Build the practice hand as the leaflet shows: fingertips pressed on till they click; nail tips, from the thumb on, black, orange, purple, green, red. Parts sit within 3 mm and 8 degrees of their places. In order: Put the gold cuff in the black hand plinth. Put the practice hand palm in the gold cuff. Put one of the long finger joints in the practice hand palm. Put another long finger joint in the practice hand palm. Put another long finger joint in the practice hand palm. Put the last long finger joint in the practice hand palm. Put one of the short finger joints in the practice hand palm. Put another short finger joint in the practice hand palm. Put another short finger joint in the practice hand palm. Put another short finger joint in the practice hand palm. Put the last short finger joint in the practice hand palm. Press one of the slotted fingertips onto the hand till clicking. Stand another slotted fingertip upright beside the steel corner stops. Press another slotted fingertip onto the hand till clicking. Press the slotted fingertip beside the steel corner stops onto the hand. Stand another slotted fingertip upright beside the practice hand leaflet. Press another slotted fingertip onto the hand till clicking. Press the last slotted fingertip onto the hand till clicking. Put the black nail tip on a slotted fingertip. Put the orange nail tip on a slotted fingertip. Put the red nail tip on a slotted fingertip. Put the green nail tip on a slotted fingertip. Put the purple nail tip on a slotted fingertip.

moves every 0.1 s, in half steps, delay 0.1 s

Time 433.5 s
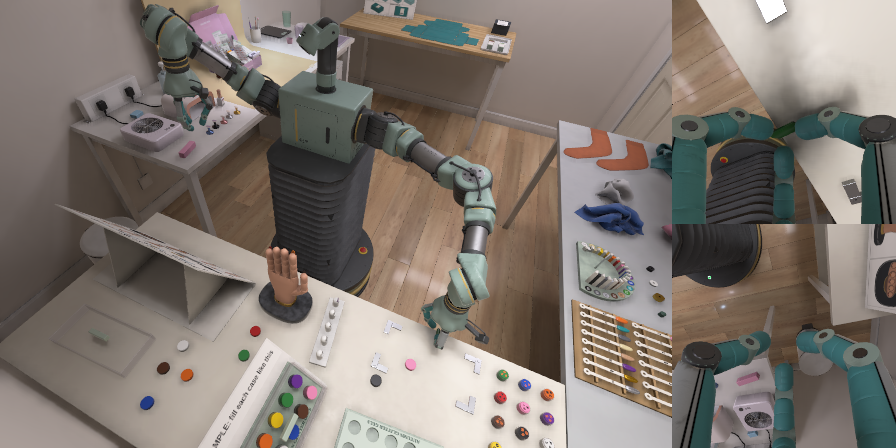C547 R406631464500600500408500460028t500478647i519511647m481511646e378589526 L582710348500600499465499406022t500519632i516491632m483490632e598638416

L499456502
L500450503
L499450504
L499462504
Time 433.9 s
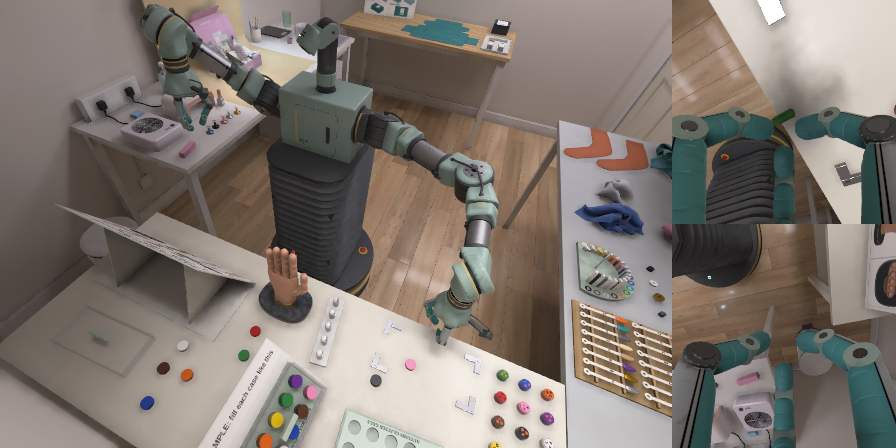C547 R406631464500600500408500460028t500478647i519511647m481511646e378589526 L582704348500600499465499406022t500519632i516491632m483490632e598635416

hold
hold
hold
hold
L499482502
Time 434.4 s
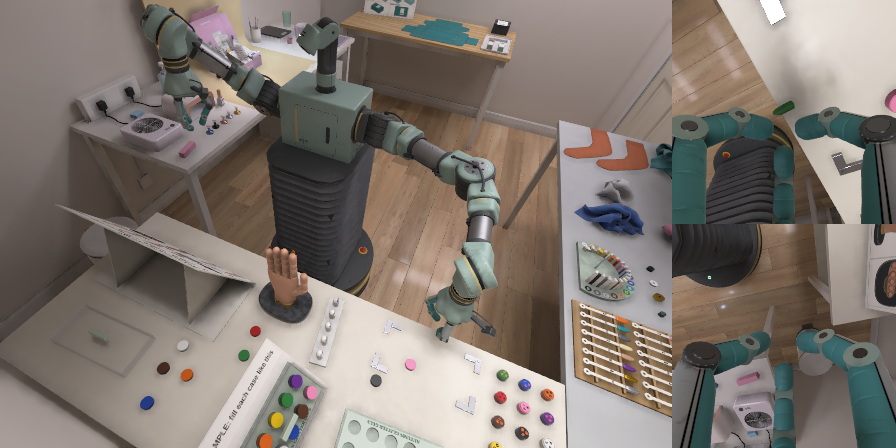C547 R406631464500600500408500460028t500478647i519511647m481511646e378589526 L582700348500600499465499406022t500519632i516491632m483490632e598633417

L500466503
L500454503
L499454504
L499466502
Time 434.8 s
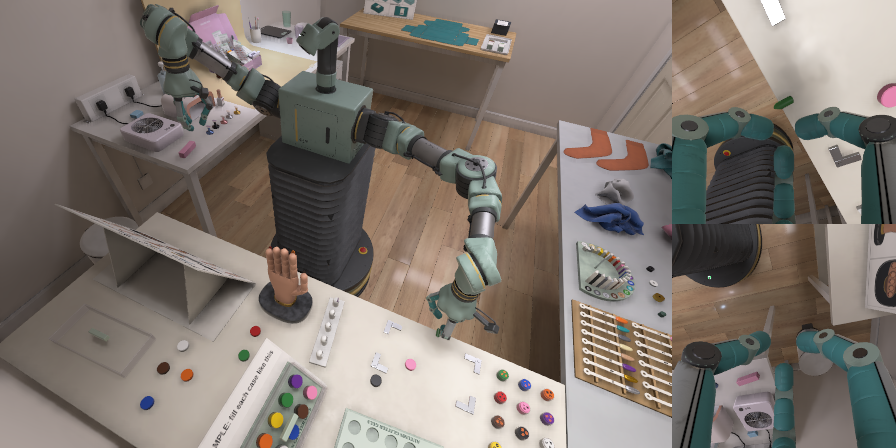C547 R406631464500600500408500460028t500478647i519511647m481511646e378589526 L582696348500600499465499406022t500519632i516491632m483490632e598631417

hold
hold
hold
L499496504
hold
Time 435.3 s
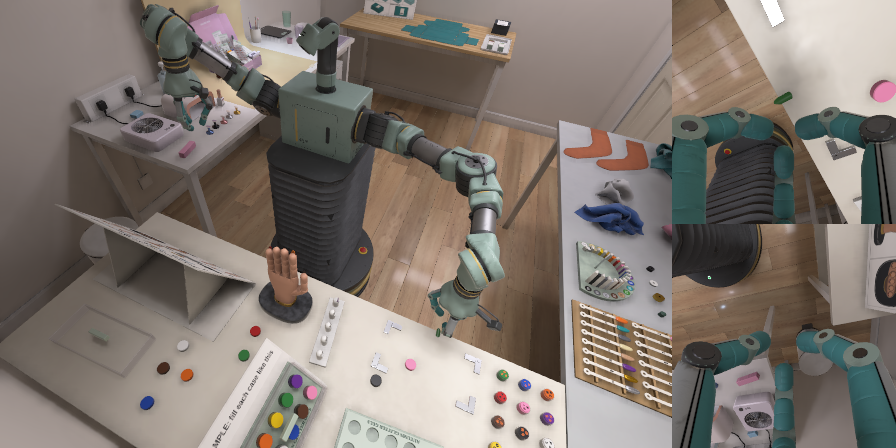C547 R406631464500600500408500460028t500478647i519511647m481511646e378589526 L582693348500600499465499406022t500519632i516491632m483490632e598630417

hold
Lt500502502i502498502m498499502
Lt500516511i514492511m487492511
Lt500537517i534481517m467481517
Lt500549512i547473512m453473512
Lt500543504i542476503m458476503
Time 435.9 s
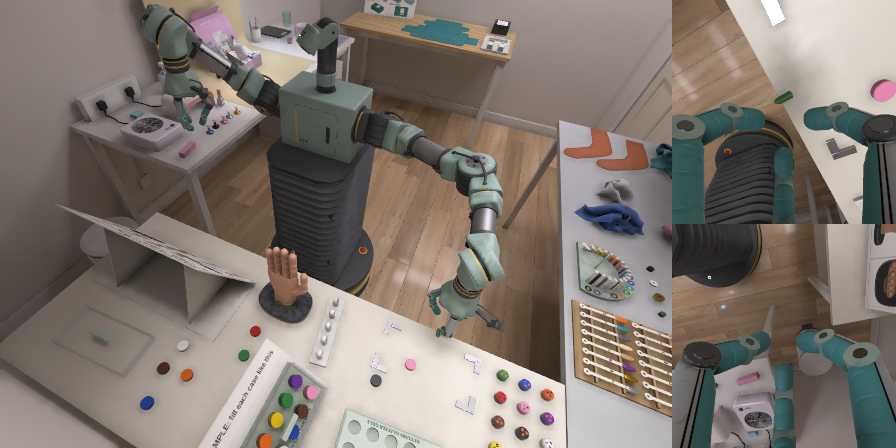C547 R406631464500600500408500460028t500478647i519511647m481511646e378589526 L582693348500600499465499406052t500534644i529483643m471483643e598630417

Lt500530497
hold
hold
Lt500502500i501499500
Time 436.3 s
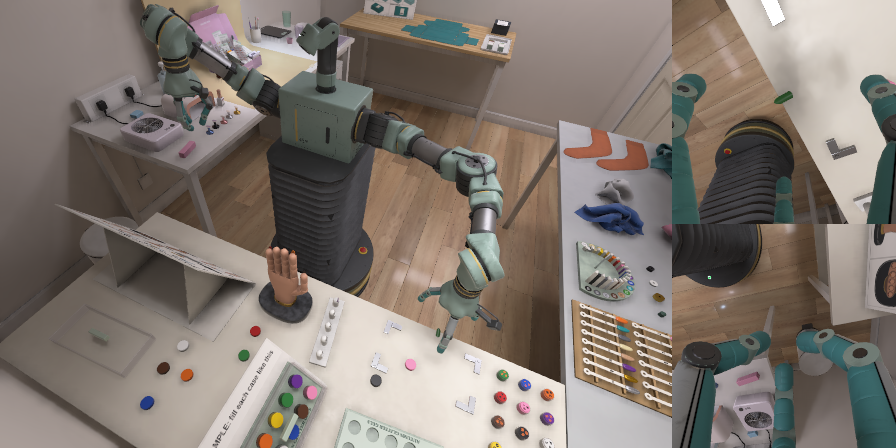C547 R406631464500600500408500460028t500478647i519511647m481511646e378589526 L582693348500600499465499406142t500580647i570460647m430460647e598630417

Lt500497500i497501500m503501500
Lt500485500i490506500m510506500
Lt500487500i490506500m511506500
Lt500490500i490506500m510506500
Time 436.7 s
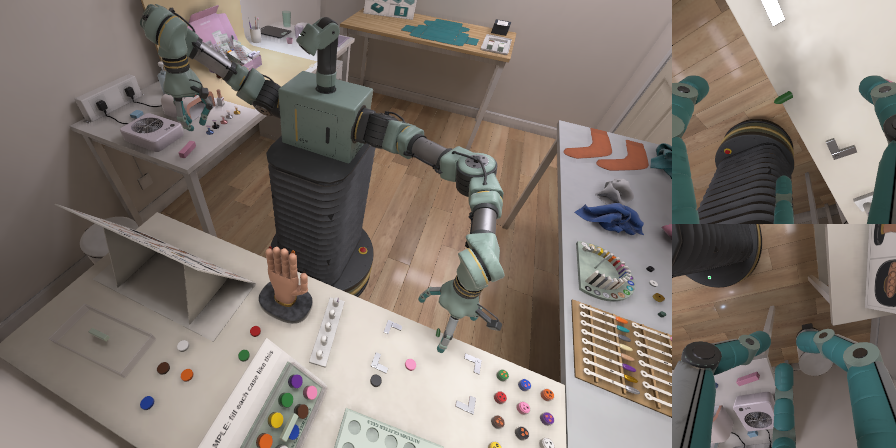C547 R406631464500600500408500460028t500478647i519511647m481511646e378589526 L582693348500600499465499406131t500573647i564463647m436463647e598630417

Lt500494500i490505500m510506500
Li490506500m510506500
Lt500495500i490506500m510506500
Lt500494500i490506500m510506500
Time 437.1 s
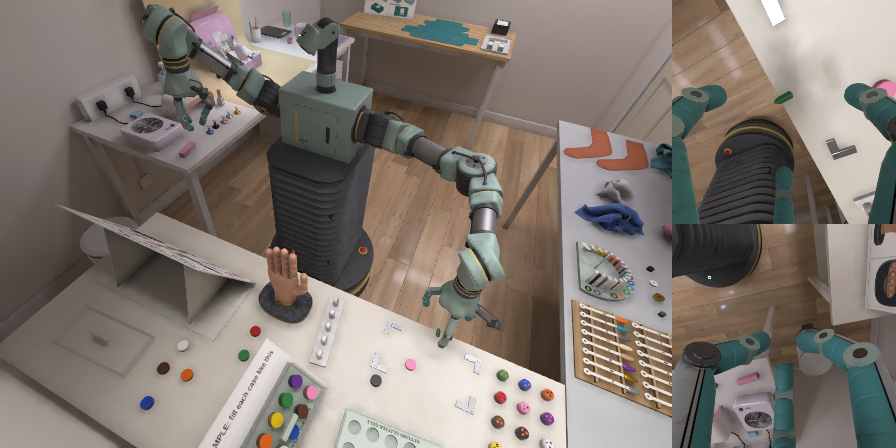C547 R406631464500600500408500460028t500478647i519511647m481511646e378589526 L582693348500600499465499406107t500565647i552470647m448470647e598630417

Lt500493500i490506500m510506500
Lt500492500i490506500m510506500
Lt500491500i490506500m510506500
Lt500491500i490506500m510506500
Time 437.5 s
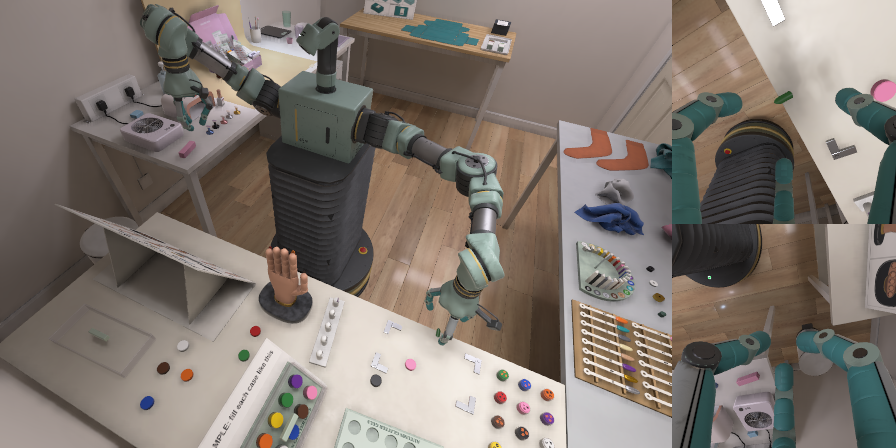C547 R406631464500600500408500460028t500478647i519511647m481511646e378589526 L582693348500600499465499406084t500556647i541476647m459477647e598630417

Lt500491500i489506500m510506500
Lt500490500i489506500m511506500
Lt500488500i489506500m511506500
Lt500488500i489506500m511506500
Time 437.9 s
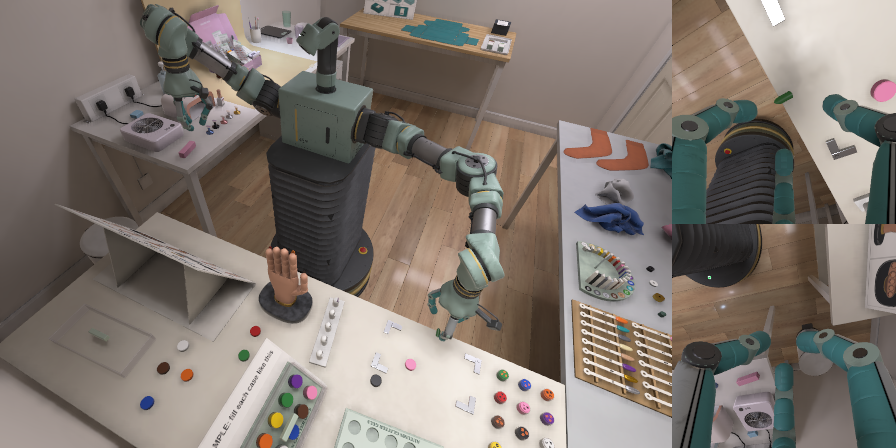C547 R406631464500600500408500460028t500478647i519511647m481511646e378589526 L582693348500600499465499406058t500544647i529483647m471483647e598630417

Lt500487500i489506500m511506500
Lt500487500i489507500m511506500
Lt500487500i495503500m505503500
Lt500487499i495503499m505503499
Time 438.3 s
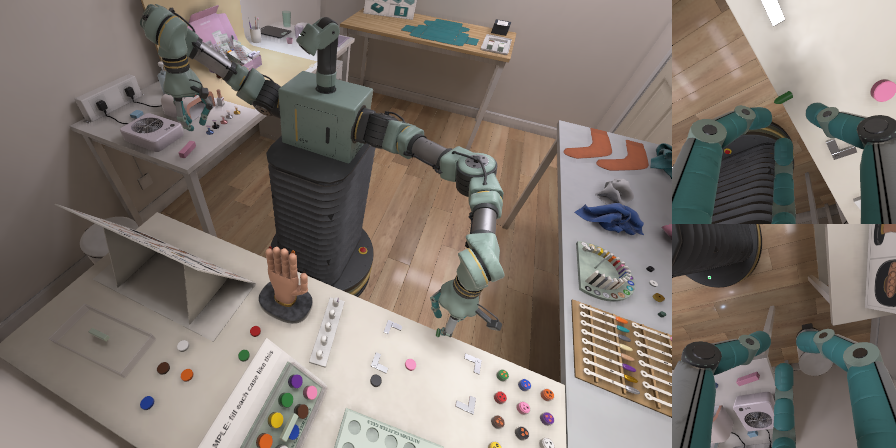C547 R406631464500600500408500460028t500478647i519511647m481511646e378589526 L582693348500600499465499406028t500528647i517490647m484490647e598630417

Lt500495499
Lt500498498i493504497m507504497
Lt500496500i499501500m501501500
Lt500497501
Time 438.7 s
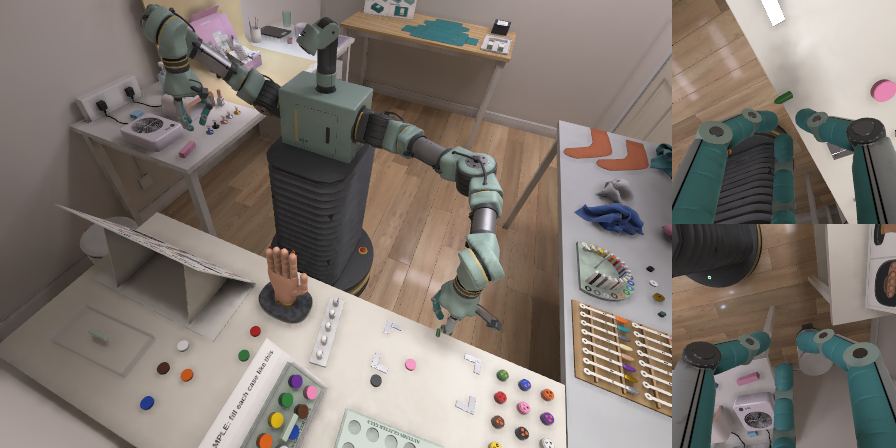C547 R406631464500600500408500460028t500478647i519511647m481511646e378589526 L582693348500600499465499406015t500520646i512493646m489493645e598630417

hold
Lt500500499i499500500m501500500
Lt500497498i496502498m504502498
Lt500499500i499500500m501500500
Lt500497500i497502499m503502499
